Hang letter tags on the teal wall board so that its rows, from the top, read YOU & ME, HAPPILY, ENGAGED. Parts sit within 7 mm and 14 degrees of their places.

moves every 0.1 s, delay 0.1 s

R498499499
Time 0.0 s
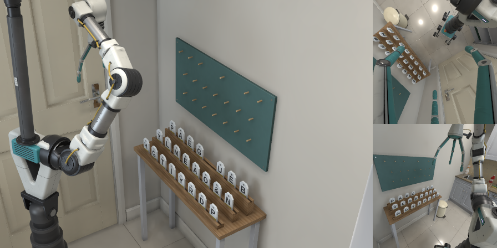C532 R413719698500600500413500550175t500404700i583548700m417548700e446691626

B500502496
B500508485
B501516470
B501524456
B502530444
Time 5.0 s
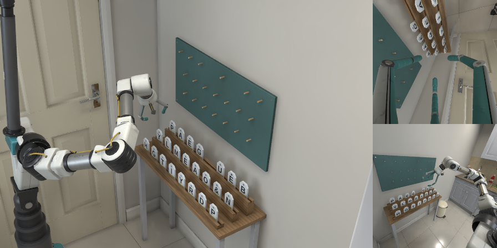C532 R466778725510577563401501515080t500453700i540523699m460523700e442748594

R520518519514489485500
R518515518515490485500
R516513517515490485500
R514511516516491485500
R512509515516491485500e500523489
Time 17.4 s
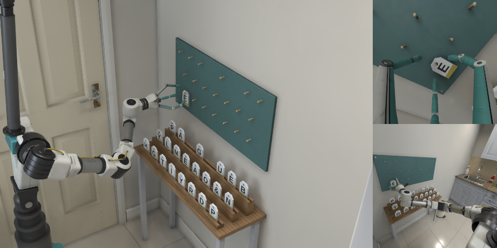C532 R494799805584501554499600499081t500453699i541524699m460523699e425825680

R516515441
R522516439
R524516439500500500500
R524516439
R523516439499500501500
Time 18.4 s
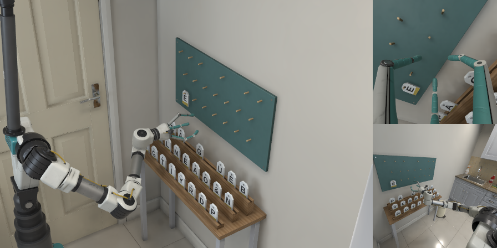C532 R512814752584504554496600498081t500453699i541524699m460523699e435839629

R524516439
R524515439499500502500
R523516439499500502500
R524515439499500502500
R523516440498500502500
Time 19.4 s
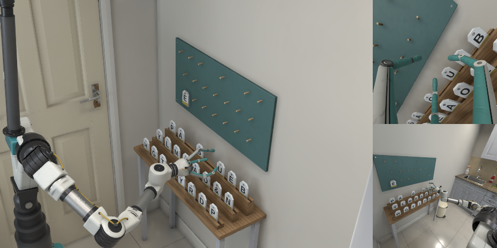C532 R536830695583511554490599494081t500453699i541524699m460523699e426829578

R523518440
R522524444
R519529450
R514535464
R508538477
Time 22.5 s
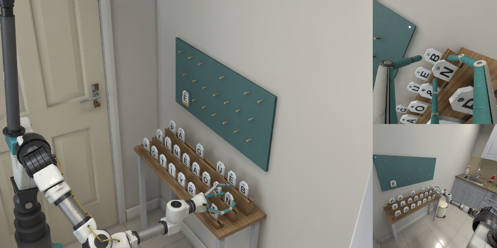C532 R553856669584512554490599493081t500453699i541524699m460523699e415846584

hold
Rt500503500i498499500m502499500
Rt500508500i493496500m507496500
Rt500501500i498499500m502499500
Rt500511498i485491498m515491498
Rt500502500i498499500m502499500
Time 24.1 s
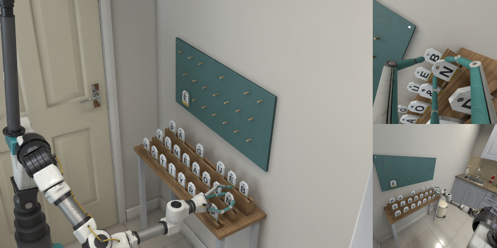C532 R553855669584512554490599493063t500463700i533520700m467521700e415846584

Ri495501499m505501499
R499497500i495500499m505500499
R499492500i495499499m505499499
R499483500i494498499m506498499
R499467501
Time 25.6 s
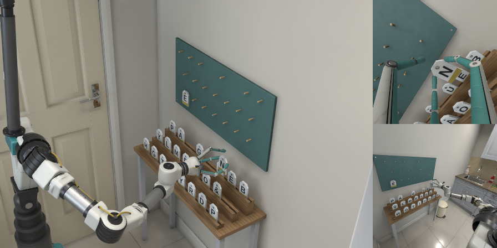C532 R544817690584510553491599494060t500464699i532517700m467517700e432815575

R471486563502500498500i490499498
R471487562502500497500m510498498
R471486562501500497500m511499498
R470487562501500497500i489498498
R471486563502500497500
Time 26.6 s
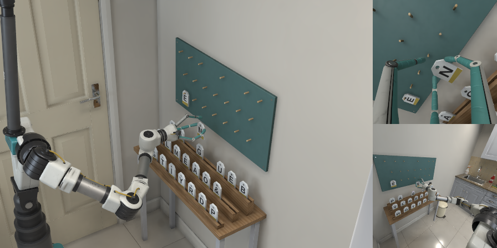C532 R518805748584502554498600499060t500464699i532518699m468518700e443828624

R471487562i486498498m513498498
R471487562500500499500i486498498
R473487562
R479488561
R487488557i485497497m514498498
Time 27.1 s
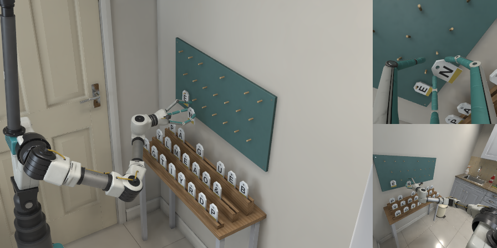C532 R507801773584501554499600499060t500464699i532518700m468518700e441827646

R497491546
R505494532i484497497
R507497517
Rm515497497
Ri484497497
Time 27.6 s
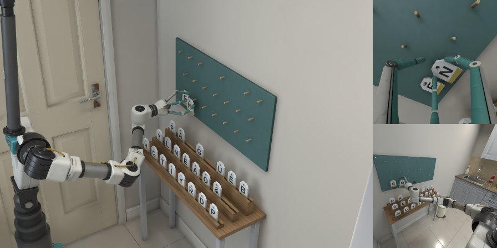C532 R508798789585501553499600499060t500464699i532518700m468518700e437822664

Rm516497497
hold
Ri483497497
Rm516497497
Ri483496496m517497497
R497499501
Ri482496496
Rm518497496
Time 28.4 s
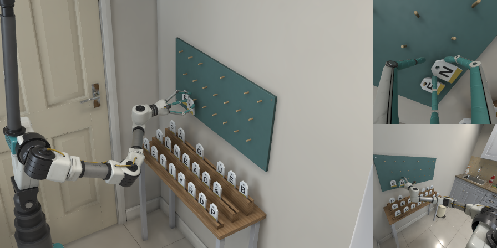C532 R508798789584501554499600499059t500464699i532517699m468518700e437822664

R498499500
R499499500
Rm519497496
Ri482498496
hold
R500498502t500497500i485500497m516499497
R503499504m515499497
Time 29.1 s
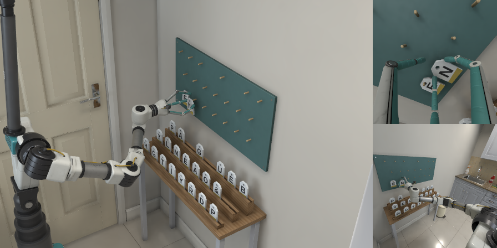C532 R508798789584501554499600499059t500464699i532517699m468518699e437822664

R508499507i485500497m515499497
R512499509
R513498509i486499497m514499497
R511499508
R507500505i486498498
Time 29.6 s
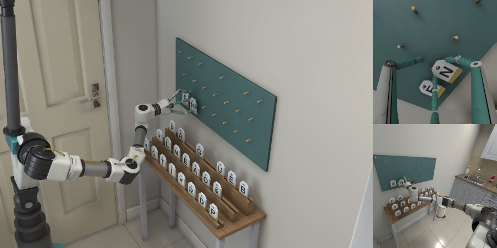C532 R512798792584501554499600499062t500462699i532520699m468519699e437820667

Ri487498498
Rm513500498
hold
Ri487499498m512500498
hold
Rt500495500i492501499m507503499
Rt500491500i497504499m503505499
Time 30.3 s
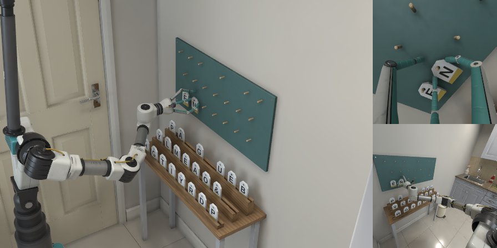C532 R514798793584501554499600499063t500460699i532519699m468519699e436819668

Ri498505499m501506499
Ri500505500m500506500
Ri501503500m499504500
Ri502502500m498502500
Ri503501500m497501500
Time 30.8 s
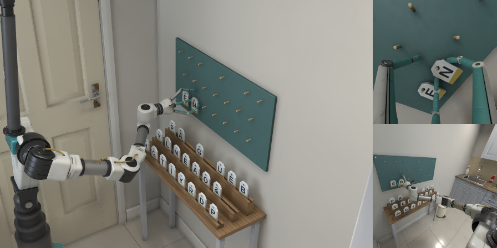C532 R514799794584501554499600499075t500453699i534525699m466526699e436819668

Ri505500501m495499501
Ri505499501m495498501
hold
Ri502499500m498499500
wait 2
R492499496
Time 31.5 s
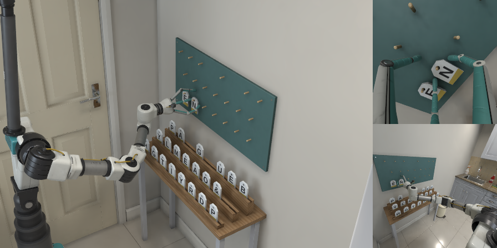C532 R514799794584501554499600499081t500453699i540523700m460524700e436819668

R484499491
R473501485
R466504481
R458514480
R453526480
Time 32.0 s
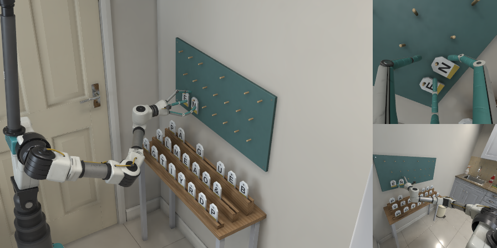C532 R507799789584501554499600499081t500453699i541523700m459524700e437823664

R452536482499500501500
R452541484499500502500
R453543485498500503500
R453544485498500504500e485526486
R453543485498500504500e485525487
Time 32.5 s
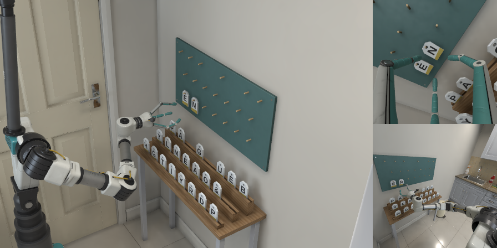C532 R484817780584504554497600498081t500453699i541523700m459524700e431838654

R453544486498500504500
R454545486498500503500
R455546486498501503500
R458548487498501502500
R462550489499500502500
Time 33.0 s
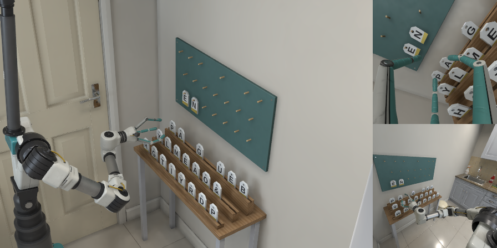C532 R464837774584510554491599495081t500453699i541523700m459524700e422850649

R472552492499500501500
R482550494
R491540497
R496528499
R498515500
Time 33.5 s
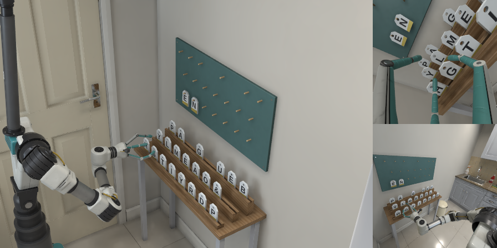C532 R455857771584512553490599494081t500453699i541523700m459524700e416856645

hold
R499501501
hold
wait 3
R499498500
R500498500
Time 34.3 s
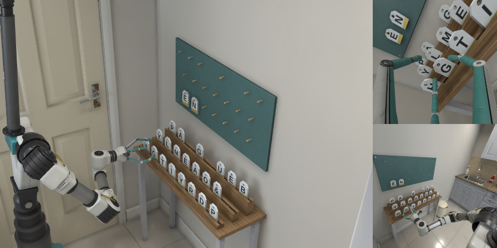C532 R455861771584512554490599494081t500453699i541523700m459524700e415857645

hold
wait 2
R506501505e505495503
R512504509
R515504511
R512505510
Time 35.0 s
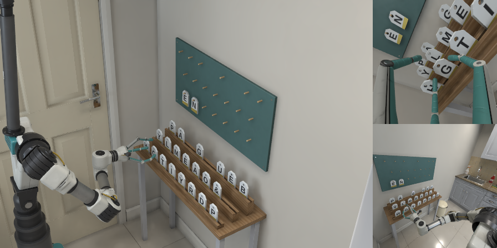C532 R457862772584512553490599494081t500453699i541523700m459524700e416856646

R507501506
hold
hold
hold
R499499500t500503500i498499500m502498500
Rt500508500i493496500m507496500
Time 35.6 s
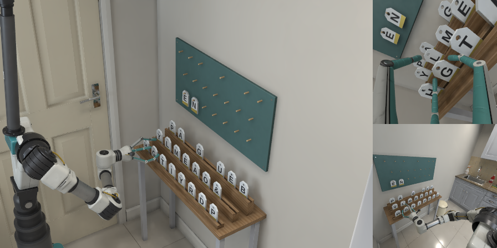C532 R461863774584512554490599494081t500453699i540523700m459524700e417855648

Rt500501500i498499500m502499500
Rt500512498i485491497m515491497
Rt500502500i498499500m502499500
Rt500504501
Rt500508499i486494498m513494498
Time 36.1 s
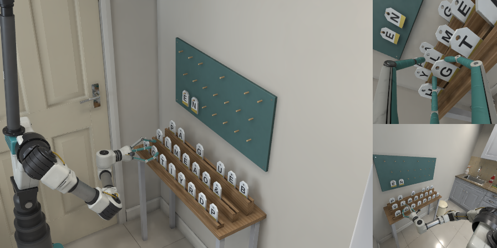C532 R461863774584512554490599494063t500463699i534518699m466518699e417855648

Rt500524494i468482491m532482491
Rt500531490i457476484m543476484
Rt500490503i499505501m502505501
Rt500479506i501508502m500508502
Rt500478505i501509501m500509501
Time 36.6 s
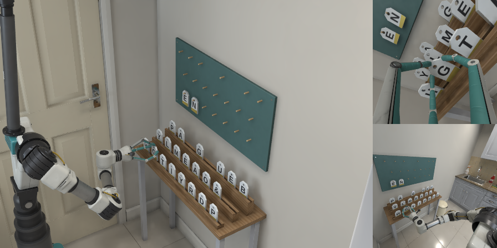C532 R461863774584512554490599494043t500482695i531509699m468509698e417855647

Rt500495501i497507500m503506500
Rt500501500
Rt500503500i496503500m504502500
Ri495501499
Ri495500499m505500499
hold
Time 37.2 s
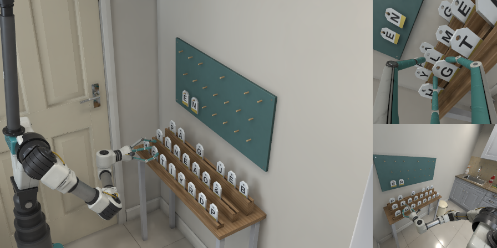C532 R461863774584512554490599494062t500464700i533521700m467520700e417855648

R499498500i494499499m506499499
R499493500
R499486500i493498499m506498499
R499473501i493497499m507497499
R499462501
R499450501i492497499m508497499
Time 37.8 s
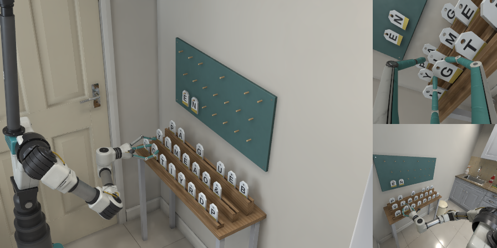C532 R461856774584512554490599494061t500464700i533519700m467519700e418854648

R499443500i492497498
R501437500501500499500m508497498e515483510
R504438499501500498500i491497498m509497498
R514440498501500497500
R524445496501500497500m510498499
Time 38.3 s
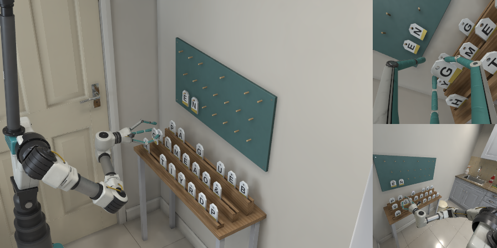C532 R462833774584511554491599494060t500464700i532518699m468517699e423849651

R536451495502500496500i490498499
R543458494503500496500
R550465493503500496500
R553470492502500496500i489497498m511498498
R555473491502500497500
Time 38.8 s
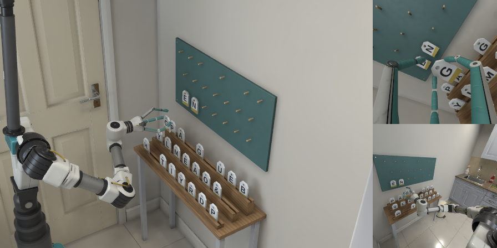C532 R480813772584505554496600497060t500464700i532518700m468517700e432839649

R555474492502500497500
R556475493i488498498m512499498
R556475495
R554478498500500499500
R549482502i487498499m513498498
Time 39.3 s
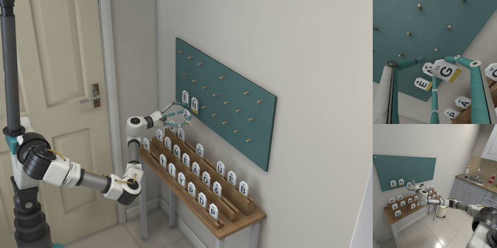C532 R506802769584501554499600499060t500464700i532517699m468518700e439830644

R539488505
R528491507
R514496506i486498498
R505497504i486498497
Rm514498497
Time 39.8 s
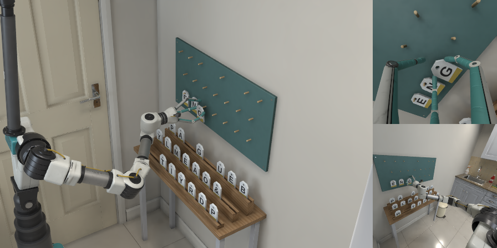C532 R520798771584501554499600499059t500464700i532518700m468518700e442823647

Ri485498497
hold
Rm515498498
Ri485498497
Ri484498497
R497499500
Rm516498497
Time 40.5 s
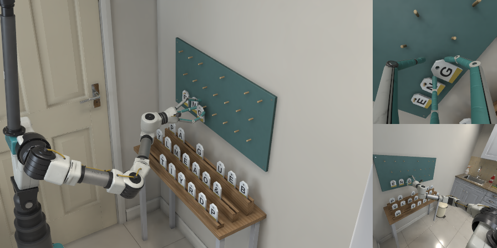C532 R520798771584501554499600499059t500464700i532518700m468518700e442823647

Rm517497497
hold
hold
R502498503t500497500i487500497m514499497
R506498505
R510498508i488500497
